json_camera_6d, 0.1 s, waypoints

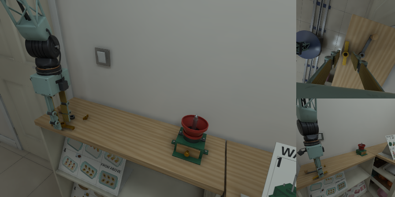R -401 103 796, -5 87 48, 23 -46 86, 50. Camera 1395, 5 -87 -49
{"arm": {"position": [-0.401, 0.103, 0.796], "rotation": [-0.971, -0.152, 0.184, 0.234, -0.460, 0.856], "gripper": 0.050}}

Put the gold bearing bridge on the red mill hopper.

{"arm": {"position": [-0.401, 0.106, 0.797], "rotation": [-0.971, -0.152, 0.183, 0.234, -0.464, 0.854], "gripper": 0.050}}
